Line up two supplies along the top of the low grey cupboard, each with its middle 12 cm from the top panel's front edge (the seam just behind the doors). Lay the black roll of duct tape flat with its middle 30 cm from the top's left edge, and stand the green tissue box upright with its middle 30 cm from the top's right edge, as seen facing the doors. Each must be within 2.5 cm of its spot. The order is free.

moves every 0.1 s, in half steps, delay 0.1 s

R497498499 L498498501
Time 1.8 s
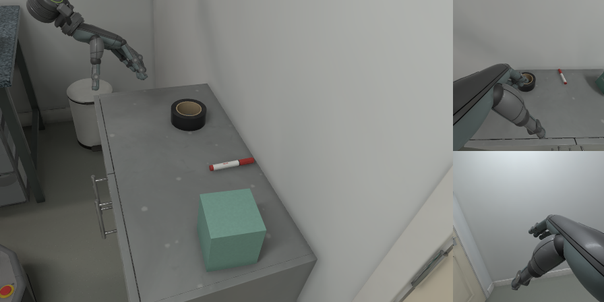C541 R365630203587544477498456410114t518487647i525624648m505625649r485625645l467623622e237635257 L440622462532584456419500441114t518513647i525376648m505376649r485375645l467377622e364533531

Lt500502500i500497499m500499500
Lt500510496i500488495m500493497r500497499l500499499
R498500501 Lt499519490i500478486m500484490r500488493l499493496
Lt500525483i500475480m500473481r500479486l498484488
Lt501521483m500477481r500479484l498479483
Lt502513488i500492491r500481484l498481482
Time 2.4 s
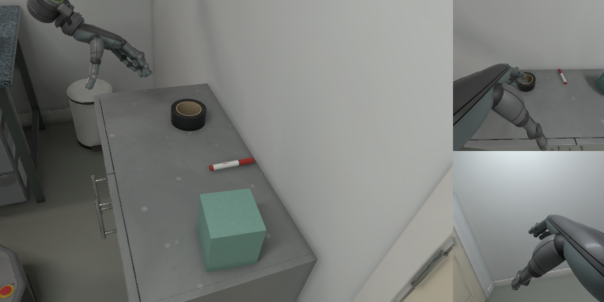C541 R365630203587544477498456410114t518487647i525624648m505625649r485625645l467623622e237635257 L440622462532584456419500441114t518535634i525352633m505354635r485359635l466368616e364533531

Lt498505494i500496495m500495494r500490490
Lt499502497r500494494
Lt499500499i500500501m500501500r500501500l500498498
L506500504500496500500t501496503i500505505m500505505r500505505l502505506
L520504511503492501500t501493507i500509508m500508508r500509509
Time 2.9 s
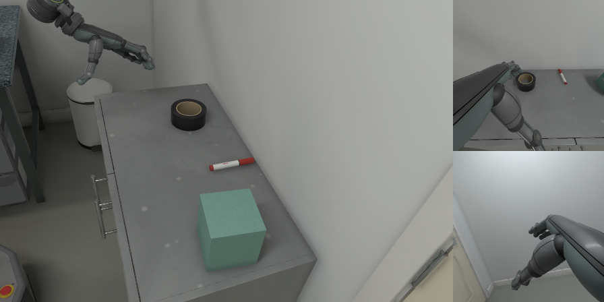C541 R365630203587544477498456410114t518487647i525624648m505625649r485625645l467623622e237635257 L440622462532584456420500441114t517543625i525347627m505346627r485346623l465354603e364534532

L537510517505486502500t500490510i500511509m500510510r500511510
L548516524506480504500t500489509i500505505m500508507r500505505l501504504
L557520524507474506500t500495504i500504504m500506504r500505504
L565524528509468505500i500504503m500504503r500503502l500502502
L574526528509464507500t500500499
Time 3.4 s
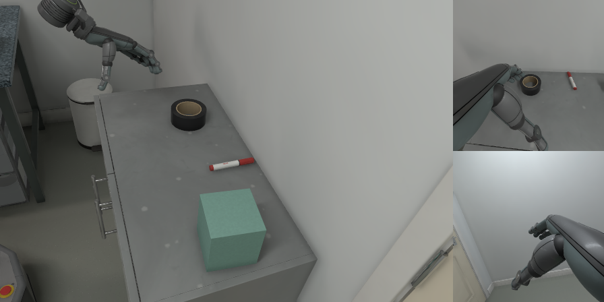C541 R365630203587544477498456410114t518487647i525624648m505625649r485625645l467623622e237635257 L449625466535586463427500431114t518531636i525357636m505357637r485356633l467362611e360558534

L582530532512462508500t500499500
L587532534512460508500
L590532537512458508500
L590532537512458508500
L589530538514458507500
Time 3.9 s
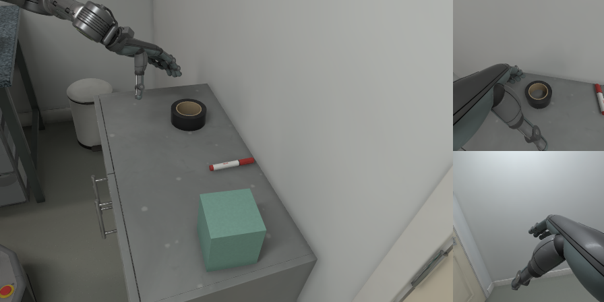C541 R365630203587544477498456410114t518487647i525624648m505625649r485625645l467623622e237635257 L468632474537591480450502414114t518531636i525361638m505360639r485359635l466363612e370595519

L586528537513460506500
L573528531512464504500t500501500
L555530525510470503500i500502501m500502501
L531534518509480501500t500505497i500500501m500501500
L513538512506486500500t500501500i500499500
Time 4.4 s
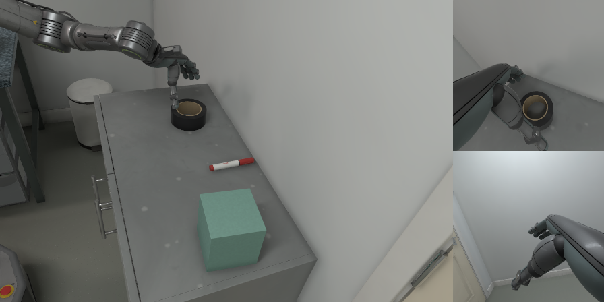C541 R365630203587544477498456410114t518487647i525624648m505625649r485625645l467623622e237635257 L486640482534594497475506403114t518531637i525361639m505360640r485359635l466363612e386611497

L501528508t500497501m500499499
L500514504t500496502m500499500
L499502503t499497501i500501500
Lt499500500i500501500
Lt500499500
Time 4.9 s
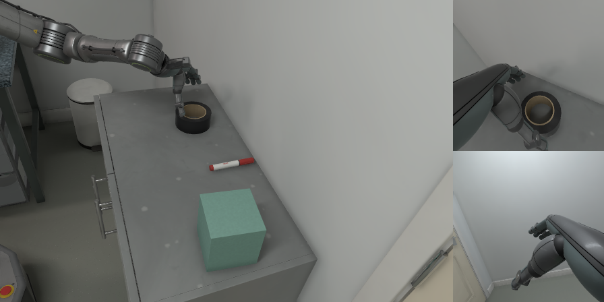C541 R365630203587544477498456410114t518487647i525624648m505625649r485625645l467623622e237635257 L488646483534594502481509402114t518529637i525360639m505360640r485359635l466363612e387615492

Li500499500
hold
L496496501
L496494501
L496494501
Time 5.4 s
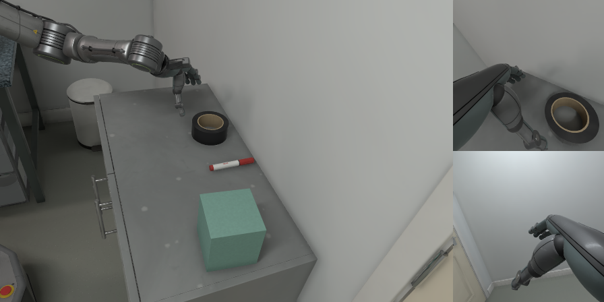C541 R365630203587544477498456410114t518487647i525624648m505625649r485625645l467623622e237635257 L488646484534594502481509402114t518528637i525360639m505360640r485359635l466363612e387615492

hold
hold
L509498490
L524498479500498500500
L546498460500496500500
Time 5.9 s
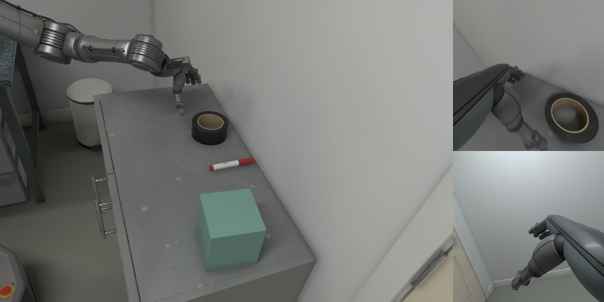C541 R365630203587544477498456410114t518487647i525624648m505625649r485625645l467623622e237635257 L489645482534594502481509402114t518528637i525360639m505360640r485359635l466363612e389615490

L563498449502494499500
L571500441502494499500
L567504443501494497500
L553516455
L537530468501496497500
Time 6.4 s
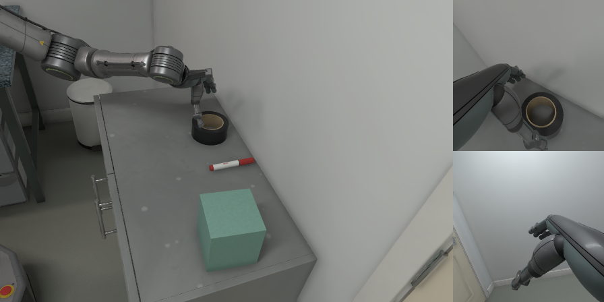C541 R365630203587544477498456410114t518487647i525624648m505625649r485625645l467623622e237635257 L503646472534594503485509402114t518528637i525360639m505360640r485359635l466363612e399617474

L519548484
L507558491
L501554497
L497542499
L498524501
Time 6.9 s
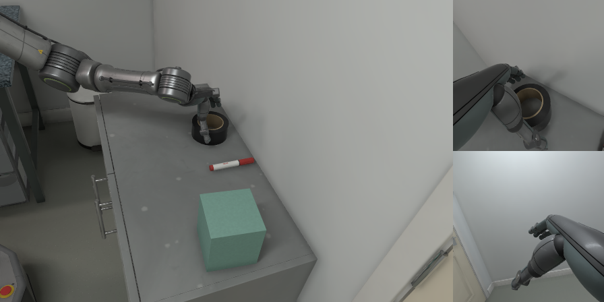C541 R365630203587544477498456410114t518487647i525624648m505625649r485625645l467623622e237635257 L507658468535594504486510401114t518528637i525360639m505360640r485359635l466363612e402620464

hold
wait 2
Lt500499501i500503502m500502501r500502501l500503502
Lt500495503i500507504m500506503r500505504l500506505
Li500507504m500505503
Li500506504m500505504r500504503l500504503
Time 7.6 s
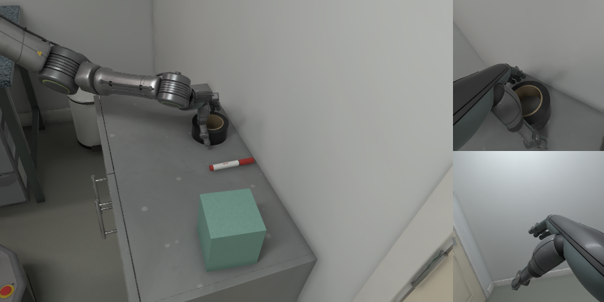C541 R365630203587544477498456410114t518487647i525624648m505625649r485625645l467623622e237635257 L507660468535594504486510401114t518527638i525363641m505362641r485361636l467366614e401621464

Lt500498502i500504503m500504503r500505503l500505503
Li500504503m500505503r500505503l500505503
Lt500498501i500506503m500505503r500505503l500505504
Lt500497502i500507503m500505503r500505503l500505504
Lt500496503i500506503m500505503r500505503
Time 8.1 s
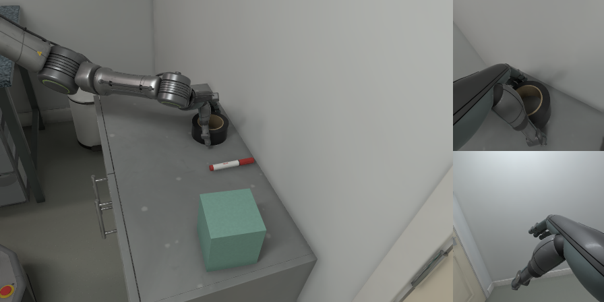C541 R365630203587544477498456410114t518487647i525624648m505625649r485625645l467623622e237635257 L507660468535594504486510401114t518522642i525371646m505370646r485369641l466373620e401621464

Lt500496503i500504502m500505502r500505503l500505503
Lt500494503i500503501m500505501r500505502l500504502
Lt500494503i500499500m500505501r500505501
Lt500494502m500505500r500505500
Lt500499500m500505500r500504500l500499499
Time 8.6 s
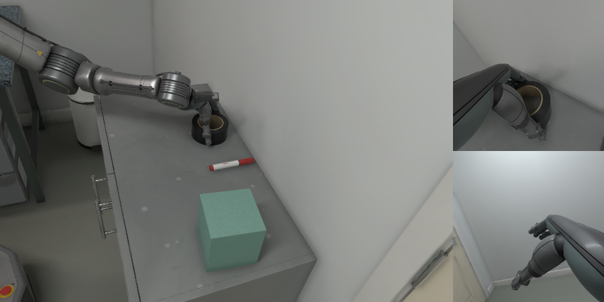C541 R365630203587544477498456410114t518487647i525624648m505625649r485625645l467623622e237635257 L507660468535594504486510401114t518516646i525377649m505378649r485376645l467380624e401621464

Lm500504500r500504500l500498499
Lt500487504i500506502m500502500l500501501
Lt500476506i500510503m500504500l500503502
Lt500469506i500515504m500507501
Lt499475504i499516504m500509501
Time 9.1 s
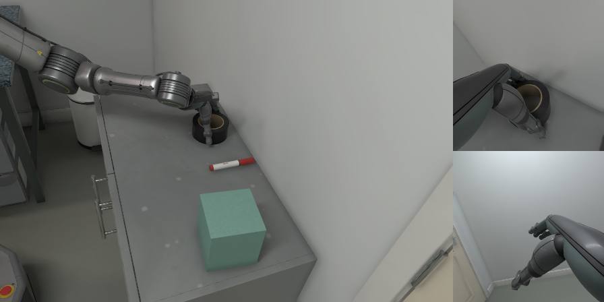C541 R365630203587544477498456410114t518487647i525624648m505625649r485625645l467623622e237635257 L507660468535594504486510401114t518511648i525374648m505379649r485382645l466381624e401621464

Li499518505m500511501r500501500
Lr500504500
Lt500481503
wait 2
L498490501i499516504r500499500
L498478501
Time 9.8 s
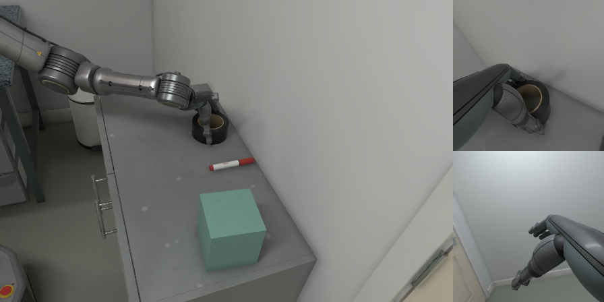C541 R365630202587544477498456410114t518487647i525624648m505625649r485625645l467623622e237635257 L507659468535593505486510401112t518508648i525376648m505380650r485384645l466383625e401621464

L499460503
L498448501r500502500
L498448501
L498458501
L498474501r500499500
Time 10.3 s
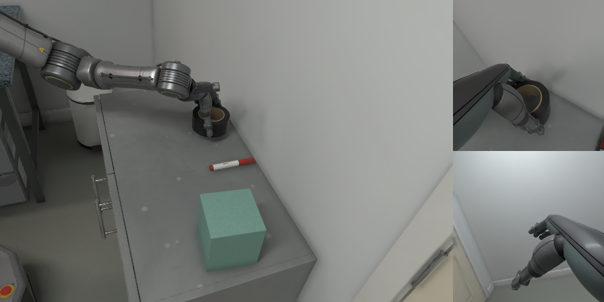C541 R365630203587544477498456410114t518487647i525624648m505625649r485625645l467623622e237635257 L507651469535594504486510401112t518508648i525376648m505380650r485384645l466383625e403618466

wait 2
Lt500480503r500502500
hold
L495496498
L482496492500502500500r500499500
L464498485500506500500
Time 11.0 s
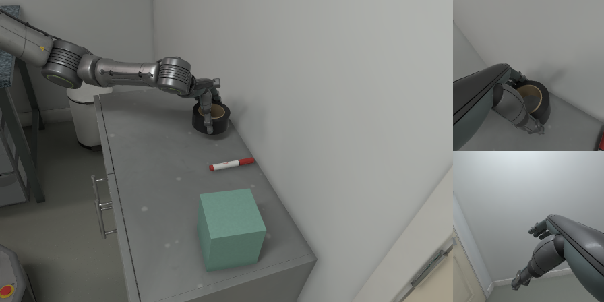C541 R365630203587544477498456410114t518487647i525624648m505625649r485625645l467623622e237635257 L506650468535594504486510401111t518507648i525376649m505380650r485384644l466383625e402618467

L434500475500514500500
L411500467498522501500
L393502459498528501500r500501500
L385502456500530500500
L382504453500530500500
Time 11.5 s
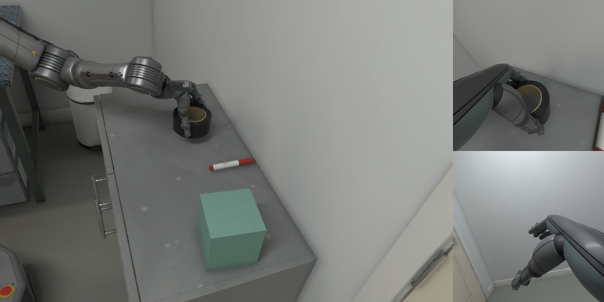C541 R365630203587544477498456410114t518487647i525624648m505625649r485625645l467623622e237635257 L487650460536593499471510405111t517507648i525376649m505380650r485383644l466383625e387627475

L384504454498530501500
L395504458499528503500
L409508466499524503500
L434520475499518503500
L459534484498514501500
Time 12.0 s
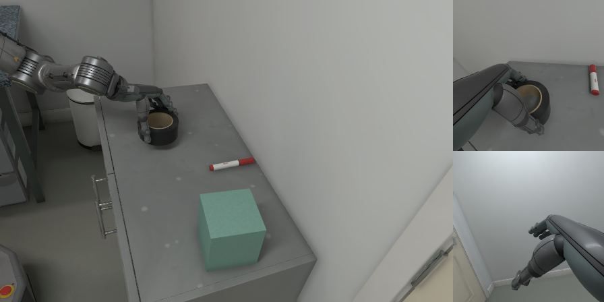C541 R365630203587544477498456410114t518487647i525624648m505625649r485625645l467623622e237635257 L467652452534594492454510412111t517507648i525376649m504380650r485383644l466383625e372634480

L480540493
L490538497500504500500
L496524500
hold
L498500501t501482504i499516504r500499500
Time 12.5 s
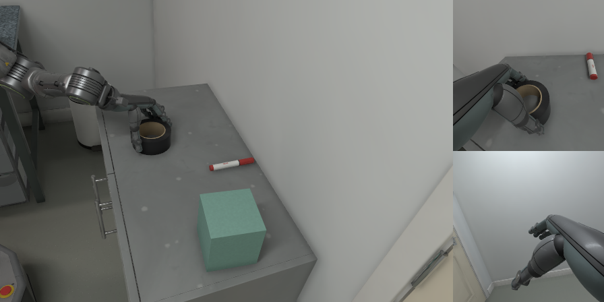C541 R365630203587544477498456410114t518487647i525624648m505625649r485625645l467623622e237635257 L463659450534594490449510414111t517507648i525376649m505380650r485383644l466383625e363639479

hold
hold
L499502503t501484503i499512503m501507500r500501500
Lt500494501i500504501m500502500
Lt500499500i500499500m500499500r500499500
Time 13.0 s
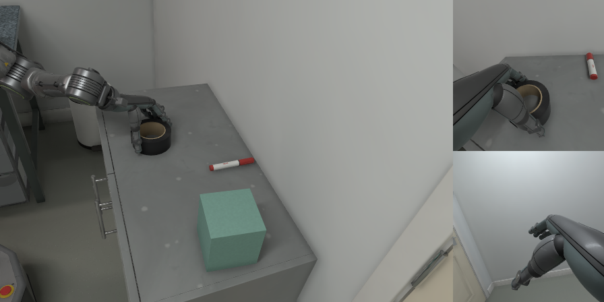C541 R365630202587544477498456410114t518487647i525624648m505625649r485625645l467623622e237635257 L463659450534594491449510414114t518510648i525376648m505380650r485383644l466383625e363639478

Lt499501499l500499500
Lt500501499i500498499m500499500r500498500l500499499
Lt500501499m500499500r500498500l500498499
Lt500504498i500497498m500497500r500496500l500496498
Lt500510496i500493496m500491497r500492499l500492496
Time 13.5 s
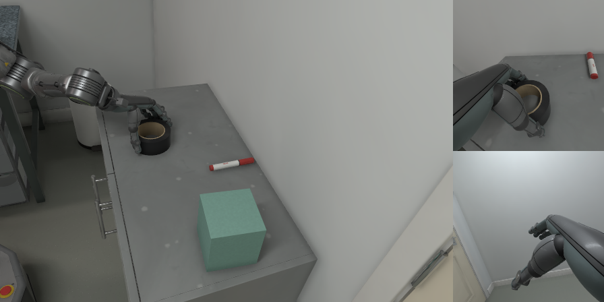C541 R365630203587544477498456410114t518487647i525624648m505625649r485625645l467623622e237635257 L463660450534594490449509414114t518511646i525374647m505378650r485380645l467382625e363639479

Lt499513494i500490494m500487493r500486495l500490494
Lt500513493i500489493m500486491r501487493l500486490
Lt499509495m500490493r501491494l500489492
Lt498504497m500494496r500491495
Lt501501499
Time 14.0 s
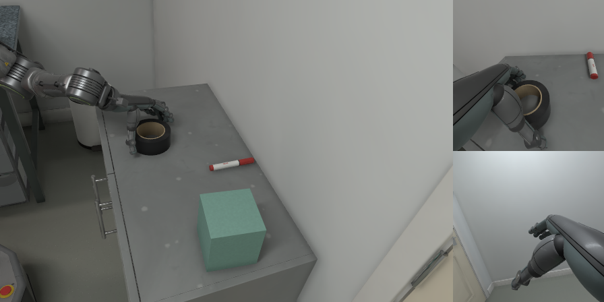C541 R365630203587544477498456410114t518487647i525624648m505625649r485625645l467623622e237635257 L463660450534594490449509414114t517528638i525361639m505361640r486363637l468369617e363639479

Lt501500499l499496497
Lr500499499l499496497
Ll499495496
hold
hold
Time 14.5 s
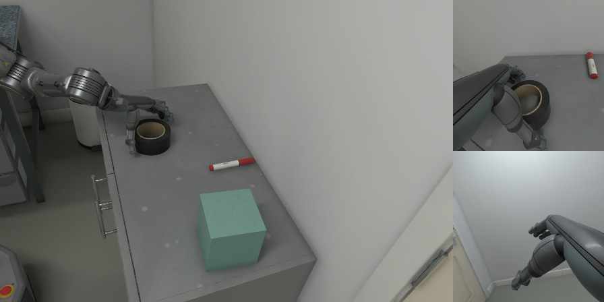C541 R365630203587544477498456410114t518487647i525624648m505625649r485625645l467623622e237635257 L463660450534594490449509414114t518527637i525361639m505360639r485359635l466363612e363639479

L497478499l500499499
L499454496
L500426496501504497500
L505412491502508499500
L514416477502512499500
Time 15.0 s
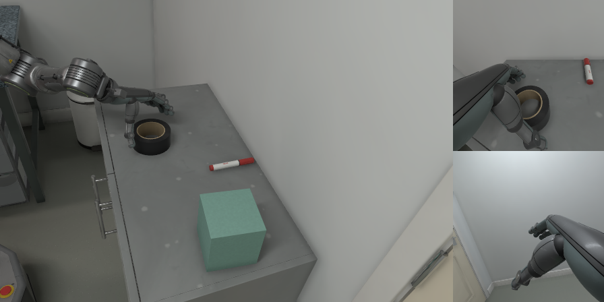C541 R365630202587544477498456410114t518487647i525624648m505625649r485625645l467623622e237635257 L463651450534593490449510415114t518527637i525361639m505360639r485359635l467364613e366637480

L530430456500516500500
L544450428500520500500
L557462410501524497500
L564470397501526497500
L566472396501526497500
